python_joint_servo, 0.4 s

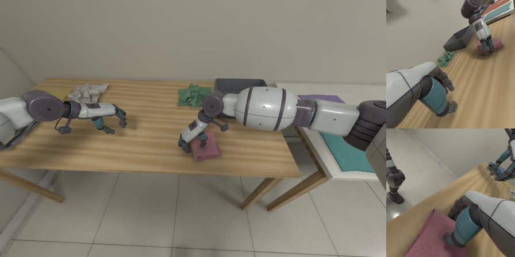R joints 100 37 -92 104 93 -59 -43, 610 -10 806, 4 -14 -99, -24 96 -15, 48, tips 21 24 153, 30 92 155, 6 92 155. L joints 99 80 -87 115 88 -34 -14, 650 344 905, 13 -6 -99, -70 70 -13, 30, tips 21 -33 153, 30 -83 155, 6 -83 154. Torso joints 443. Base. Head 0 49. Camera 212 0 1395, 66 0 -75, 0 -100 0
right.servo_j([1.737, 0.652, -1.614, 1.807, 1.617, -1.023, -0.755])
right.gripper.move(0.048)
right.move_thumb(0.021, 0.024, 0.153)
right.move_index(0.030, 0.092, 0.155)
right.move_middle(0.006, 0.092, 0.155)
left.servo_j([1.725, 1.392, -1.521, 2.002, 1.539, -0.590, -0.249])
left.gripper.move(0.030)
left.move_thumb(0.021, -0.033, 0.153)
left.move_index(0.030, -0.083, 0.155)
left.move_middle(0.006, -0.083, 0.154)
torso.move(0.443)
base.move(0.000, 0.000, 0.000)
head.move(-0.001, 0.851)

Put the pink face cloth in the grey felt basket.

right.servo_j([1.740, 0.651, -1.617, 1.805, 1.612, -1.029, -0.751])
right.gripper.move(0.037)
right.move_thumb(0.022, 0.030, 0.153)
right.move_index(0.030, 0.086, 0.155)
right.move_middle(0.006, 0.087, 0.155)
left.servo_j([1.725, 1.392, -1.521, 2.001, 1.540, -0.590, -0.250])
left.move_thumb(0.022, -0.032, 0.153)
left.move_middle(0.006, -0.084, 0.154)
